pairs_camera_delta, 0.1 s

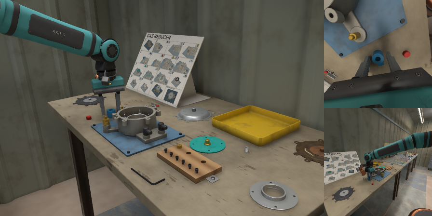R -193 8 1057, 4 94 33, -94 16 -31, 46. Base. Camera 383, -5 -94 -34

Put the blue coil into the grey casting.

position x=+0 y=+0 z=+0 grip=-5 | base forward=+0 left=+0 turn_left=+0.0
